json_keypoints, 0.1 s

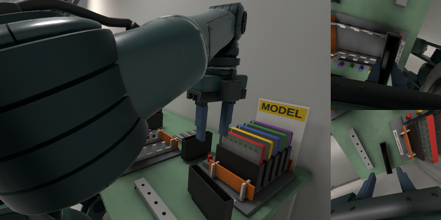R 320 -432 213, -1 0 -100, 99 -16 -1, 50. L 228 -115 140, 0 0 -100, -100 -1 0, 24. Base. Camera 54 -651 358, 53 80 -28, 84 -55 1
{"right": {"points": [321.0, -432.6, 332.9, 285.7, -426.7, 213.1, 354.9, -438.0, 212.7]}, "left": {"points": [229.0, -115.7, 260.3, 206.3, -115.6, 140.4, 250.5, -115.1, 140.2]}, "base": [0.0, 0.0, 0.000]}

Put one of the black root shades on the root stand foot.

{"right": {"points": [320.9, -432.6, 333.0, 285.7, -426.6, 213.2, 354.8, -438.0, 212.8]}, "left": {"points": [228.9, -115.7, 253.3, 218.3, -115.5, 133.4, 238.4, -115.2, 133.3]}, "base": [-0.1, 0.0, 0.000]}
